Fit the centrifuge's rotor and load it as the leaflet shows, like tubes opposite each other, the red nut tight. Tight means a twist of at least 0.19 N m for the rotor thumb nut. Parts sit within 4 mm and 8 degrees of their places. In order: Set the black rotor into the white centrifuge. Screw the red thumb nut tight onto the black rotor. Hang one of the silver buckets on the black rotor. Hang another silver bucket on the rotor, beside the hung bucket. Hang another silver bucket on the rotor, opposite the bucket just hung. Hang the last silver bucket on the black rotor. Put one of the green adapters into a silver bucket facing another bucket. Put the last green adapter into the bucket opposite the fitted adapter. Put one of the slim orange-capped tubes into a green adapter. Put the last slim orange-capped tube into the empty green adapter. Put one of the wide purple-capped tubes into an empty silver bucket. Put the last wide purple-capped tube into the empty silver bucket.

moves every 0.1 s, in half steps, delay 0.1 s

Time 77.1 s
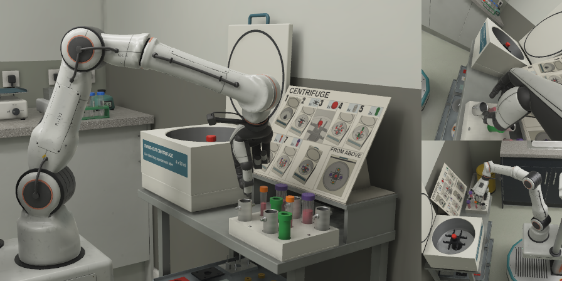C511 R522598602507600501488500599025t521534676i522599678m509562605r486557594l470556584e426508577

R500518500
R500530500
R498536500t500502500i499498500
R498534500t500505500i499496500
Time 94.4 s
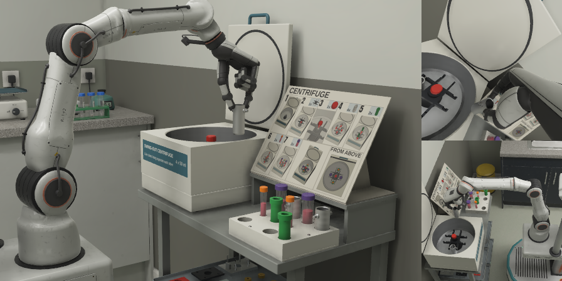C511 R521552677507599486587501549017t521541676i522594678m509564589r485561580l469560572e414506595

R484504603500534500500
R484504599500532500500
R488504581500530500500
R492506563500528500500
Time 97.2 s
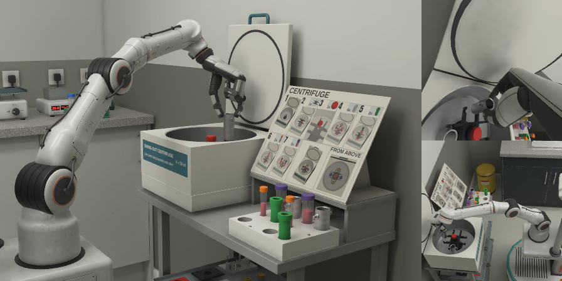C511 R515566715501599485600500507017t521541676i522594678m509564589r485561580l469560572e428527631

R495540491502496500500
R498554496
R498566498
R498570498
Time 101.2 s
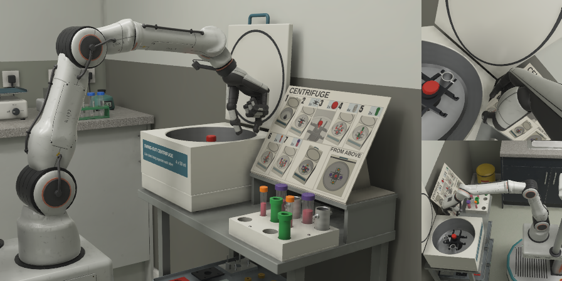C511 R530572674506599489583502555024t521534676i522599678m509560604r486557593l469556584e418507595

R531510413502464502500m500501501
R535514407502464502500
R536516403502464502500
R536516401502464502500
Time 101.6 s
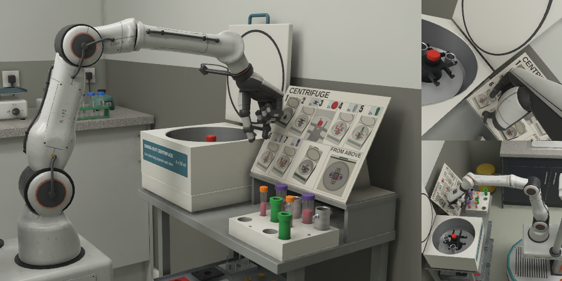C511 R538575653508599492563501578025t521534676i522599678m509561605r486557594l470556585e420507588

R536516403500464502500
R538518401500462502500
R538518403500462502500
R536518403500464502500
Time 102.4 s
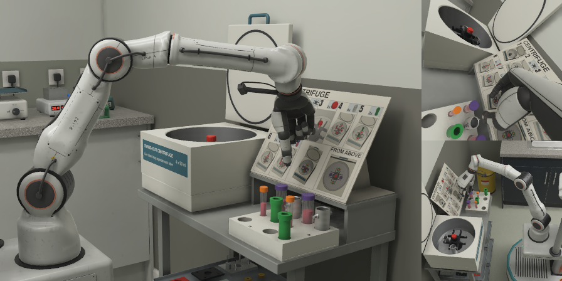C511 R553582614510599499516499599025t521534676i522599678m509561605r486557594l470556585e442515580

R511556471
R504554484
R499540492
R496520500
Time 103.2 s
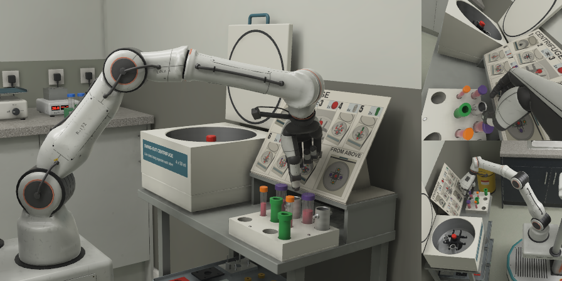C511 R555596607508600499507500600025t521534676i522599678m509561605r486557594l470556585e449520577

hold
hold
hold
hold
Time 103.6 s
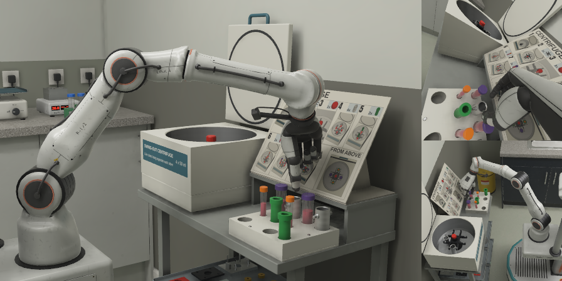C511 R555596607508600499507500600025t521534676i522599678m509561605r486557594l470556585e449520577

R496498502
hold
hold
hold
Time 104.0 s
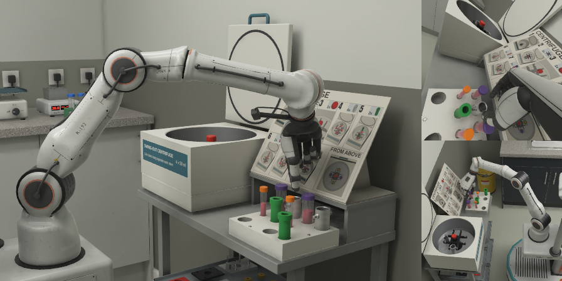C511 R555596607508600499507500600025t521534676i522599678m509561605r486557594l470556585e449520577

hold
hold
hold
hold
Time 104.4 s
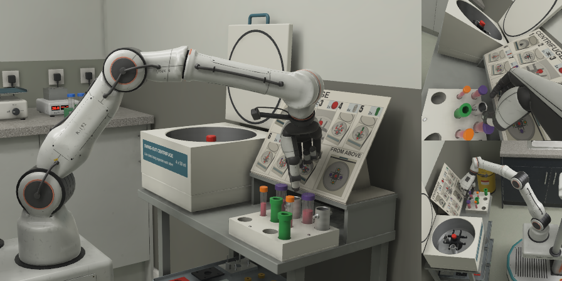C511 R555596607508600499507500600025t521534676i522599678m509561605r486557594l470556585e449520577

hold
hold
hold
R498508500
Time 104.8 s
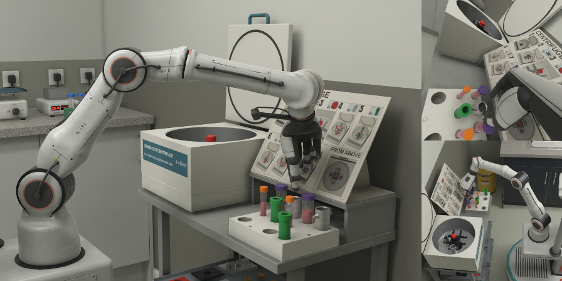C511 R555596607508600499507500600025t521534676i522599678m509561605r486557594l470556585e449520577

R500522498
R500536498
R498540498t500502500i500498500
R498536500t500504500i500496500
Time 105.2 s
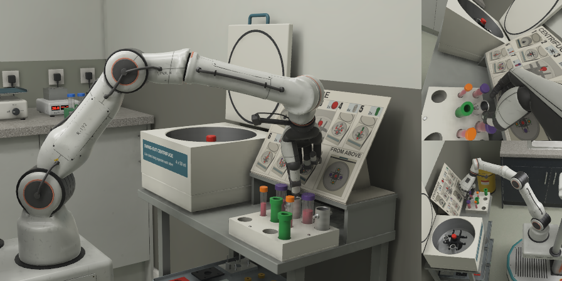C511 R555601607508600499507500600025t521534676i522599678m509561605r486557594l470556585e450520577

R498524500t500504500
R498510500t500504500i500496500
Rt500503500i500496500
R498498500t500503500i500496500
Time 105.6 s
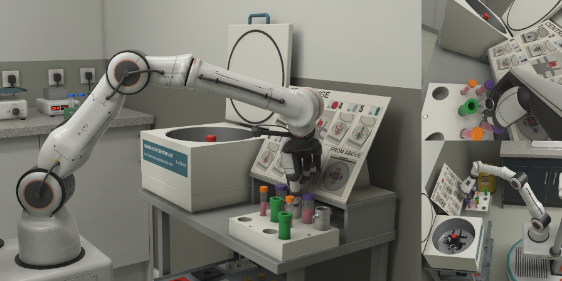C511 R555607607508600499507500600018t522539676i522596678m509561605r486557594l470556585e451521577

Rt500501500i500499500
Rt500505499i500495499m500500498r500500498l500500498
Rt500510497i501490497m500499495r500500496l500500496
Rt500511497i501488497r500500496l501500496
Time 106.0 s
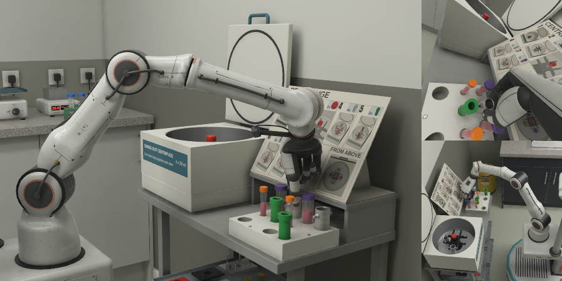C511 R555607607508600499507500600017t522540677i522595678m509562605r486557593l470556584e451521577

Rt501512497i501488497m500500495r500500496l501501496
Rm500500495r500500496l501501496
R496486500m500500496r500501496
R496472500m500500496r500501496l500501497
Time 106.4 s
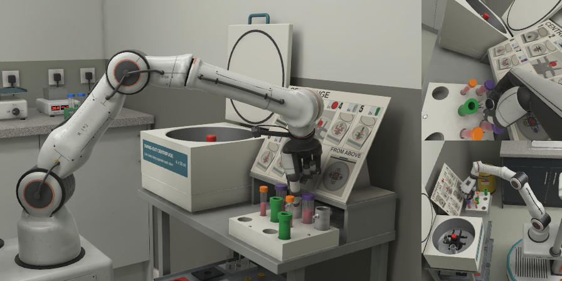C511 R556607607508600499507500600015t521541676i521593678m509561598r486557587l470557579e451521577

R498448500m500500496r499501496l500501497
R498428500m500500496r499501496l500501497
R498408500m500501496l500501497
R496396504r500502498
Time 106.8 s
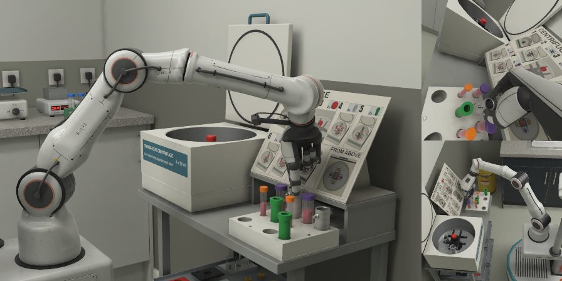C511 R555597607509600499507500600015t521541676i521593678m510561593r486558582l469558575e449520577

R486394515
R477400526m500502499r500502498
R470420535500512500500
R466444543500528500500
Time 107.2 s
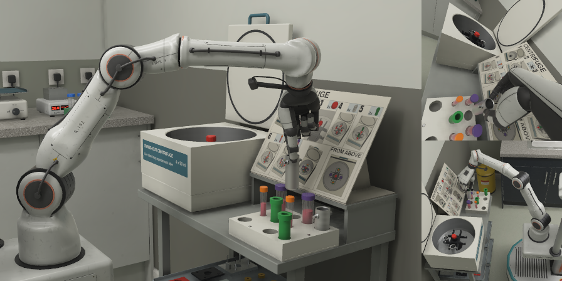C511 R553573610509600499509500600016t521541676i521593678m510563589r486560580l469559573e444516579

R457458550500536500500
R450464559500536500500
R443468567500536500500
R441470570500536498500
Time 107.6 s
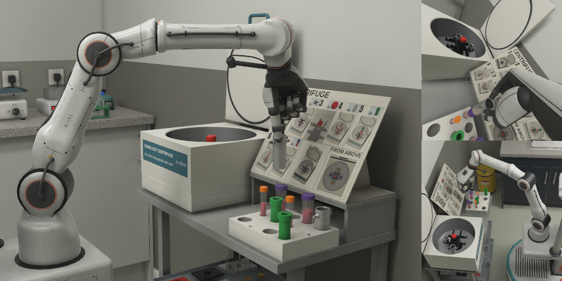C511 R543565622507600497534501594016t521541676i521593678m510564589r486560580l469559572e426508582

R439470570500538498500
R439468572502538498500
R441470570502536498500
R443470571500536500500
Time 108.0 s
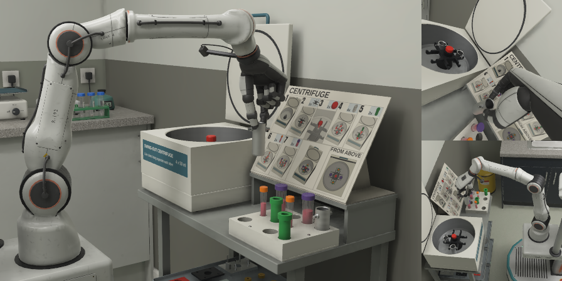C511 R532559636507600495557501582016t521541676i521593678m510564589r486560580l469559572e413505583

R443474569500536500500
R445478567502538500500
R443482569502538500500
R443486571500536500500
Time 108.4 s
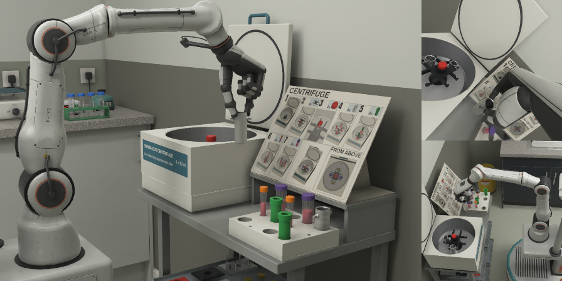C511 R520554651505600493577501564016t521541676i521593678m510564589r486560580l469559572e403503582

R441490572500536500500
R440494576500538500500
R440498576500538500500
R440502574500536502500
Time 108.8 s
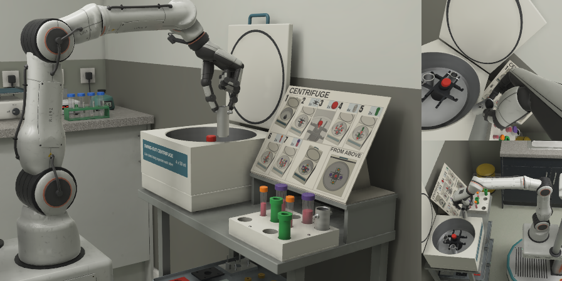C511 R508552668504600492592500540016t521541676i521593678m510564589r486560580l469559572e402503584

R443504571500536502500
R443506571500536502500
R449510563500536502500
R459512552500536502500
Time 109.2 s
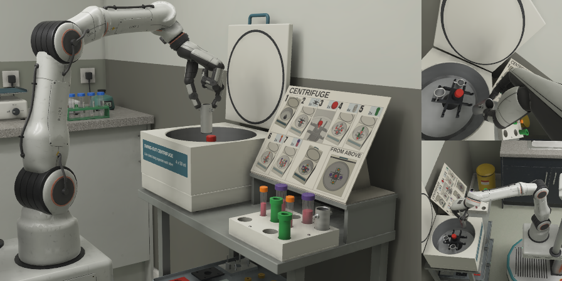C511 R495553684502600491599499513016t521541676i521593678m510564589r486560580l469559572e406505593

R468528537500526502500
R475546530500512502500
R486548517
R494536503
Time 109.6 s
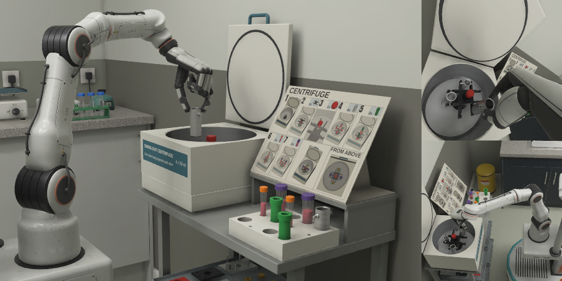C511 R487559694500600491600499494016t521541676i521593678m510564589r486560580l469559572e408507603

R498520496
R500510496
R500504496
hold
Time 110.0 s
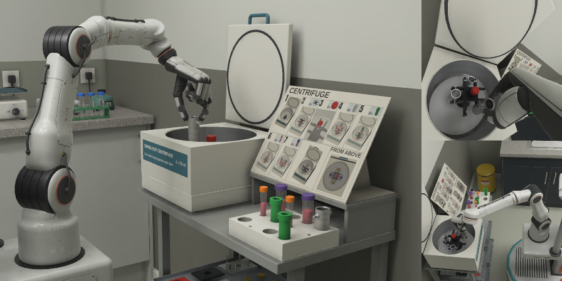C511 R486565695500600491600500494016t521541676i521593678m510564589r486560580l469559572e408507603

hold
hold
hold
R500498498
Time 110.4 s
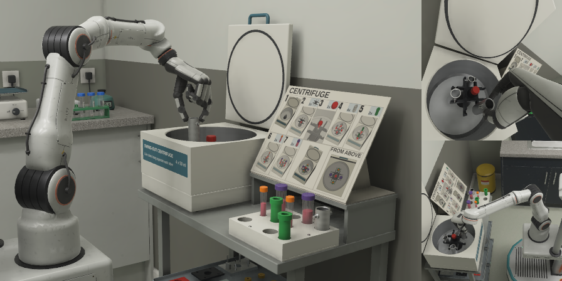C511 R486565695500600491600500494016t521541676i521593678m510564589r486560580l469559572e408507603

hold
R502498496
hold
hold
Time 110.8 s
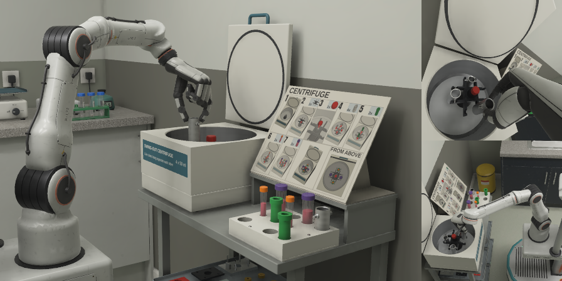C511 R486566695500600491600500494016t521541676i521593678m510564589r486560580l469559572e408507603

hold
hold
hold
hold
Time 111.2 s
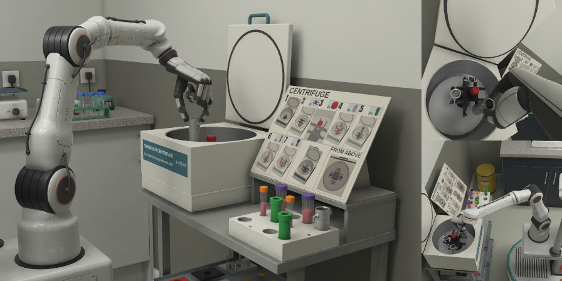C511 R486566695500600491600500494016t521541676i521593678m510564589r486560580l469559572e408507603

hold
hold
hold
hold
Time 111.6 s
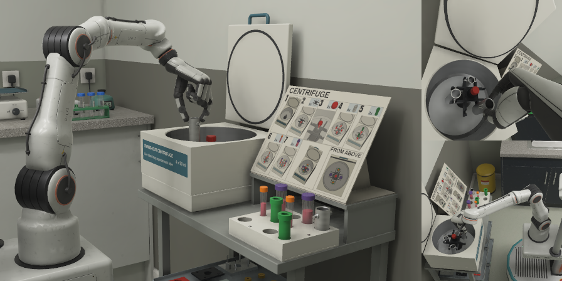C511 R486566695500600491600500494016t521541676i521593678m510564589r486560580l469559572e408507603

hold
hold
hold
R498504500502498502500
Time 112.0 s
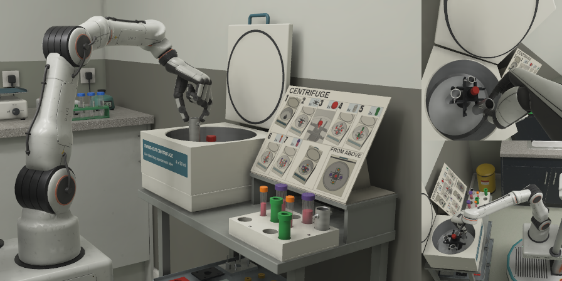C511 R486566695500600491600500494016t521541676i521593678m510564589r486560580l469559572e408507603

R496512504504496502500
R498522504502494500500
R498534500502496500500
R498548498
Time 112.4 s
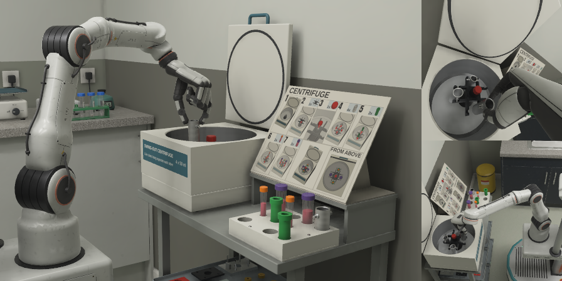C511 R486569696499600492600501497016t521541676i521593678m510564589r486560580l469559572e408507602

R500556498
R500562498
R498560498
R498548496
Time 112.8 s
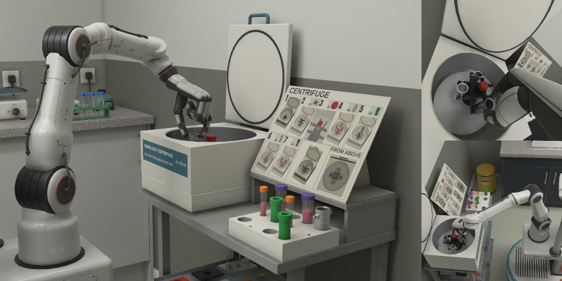C511 R486581696499600493600501497016t521541676i521593678m510564589r486560580l469559572e408507603

R500536496
R500524496
R500516498
R498508498
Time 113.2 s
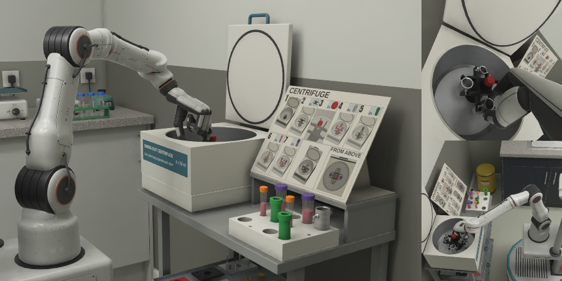C511 R486590696499600493600501497016t522541676i521593678m510564589r486560580l469559572e409507603

hold
hold
R500498498
hold
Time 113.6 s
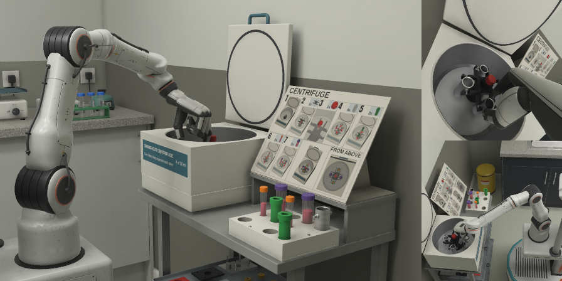C511 R486591696499600493600501497016t522541676i521593678m510564589r486560580l469559572e409507604

hold
hold
hold
Rt500508498i501492498
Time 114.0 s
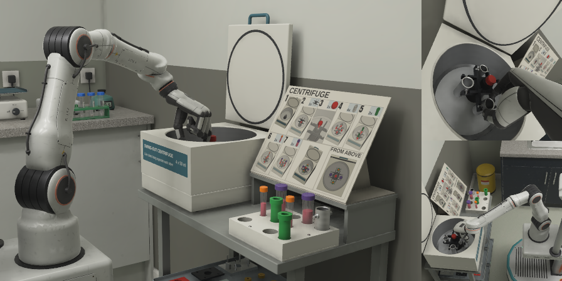C511 R486591696499600493600501497016t522541676i521593678m510564589r486560580l469559572e409507604

Rt500502500i500498500
R500496498t500499500i500501500
R500484498t500499500i500501500
R500468496i500501500
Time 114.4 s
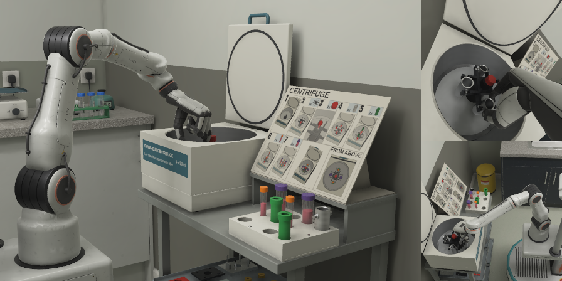C511 R486591696499600493600501497018t522540676i521594678m510564589r486560580l469559572e409507604

R505446490
R512432479t500499500m500500503r500498503l501498503
R531434455502504500500t500498500i500501500m499501506r500497509l501496504
R547448434504508500500m500499506r500499507l501498507
